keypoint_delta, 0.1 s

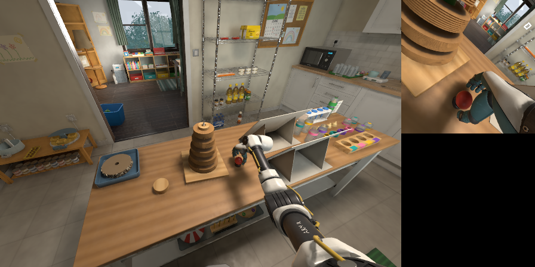R 232 650 614, -1 100 0, -49 0 87, 61, tips 15 9 125, 21 85 126, 4 85 125, -12 85 121, -28 87 109. Base. Head -20 36. Camera 706, 0 60 80, 100 0 0

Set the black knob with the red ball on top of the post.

R499526501498500506505501494t500504500i500497500m500498500r500498500l500498500 B500500500
